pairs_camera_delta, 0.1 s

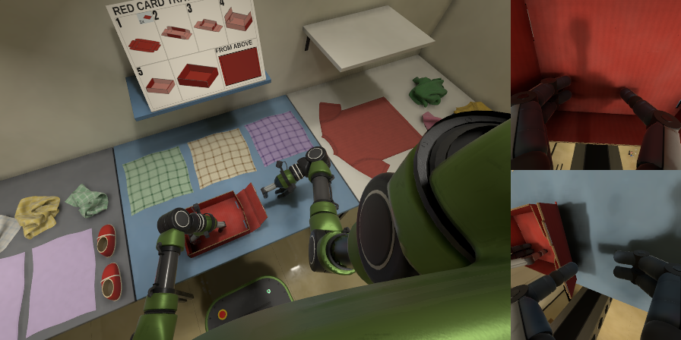R 62 104 954, -45 60 66, 81 -5 59, 46, tips 0 -32 130, 12 31 131, -12 30 130. L -176 245 924, -1 50 86, 93 -32 20, 70, tips 0 44 144, 12 -43 146, -12 -43 146. Base. Camera 939, 0 -50 -86

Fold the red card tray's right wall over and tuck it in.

R: position x=-2 y=+2 z=+3 grip=+1 thumb thumb_x=+0 thumb_y=+0 thumb_z=+0 index index_x=+0 index_y=+0 index_z=+0 middle middle_x=+0 middle_y=+0 middle_z=+0 | L: position x=+0 y=+8 z=+6 rotation rx=-0.1 ry=+0.3 rz=+0.0 grip=+8 thumb thumb_x=+0 thumb_y=+3 thumb_z=+1 index index_x=+0 index_y=+2 index_z=+0 middle middle_x=+0 middle_y=-9 middle_z=+1
